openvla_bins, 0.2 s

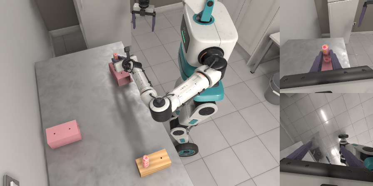R 26 -451 1457, 1 59 81, 97 18 -15, 120. L -142 -205 1267, -45 -30 84, 85 -42 30, 29. Base. Camera 1027, 0 -59 -81

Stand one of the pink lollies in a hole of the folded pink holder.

128 128 128 128 128 128 239 128 131 133 128 128 128 46 128 128 128
